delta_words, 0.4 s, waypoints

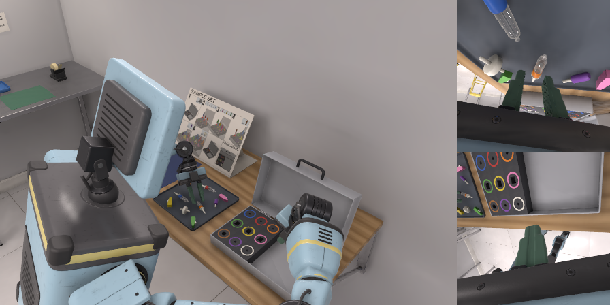R 159 806 748, -25 89 38, 69 44 -58, 0. L -120 982 1119, 27 78 -57, 90 1 43, 26. Base. Camera 1022, 0 56 83, 100 0 0

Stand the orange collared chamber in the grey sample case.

R right 0 tipaway 0 open 1 L right 4 down 21 away 2 tipaway 0 B500500500
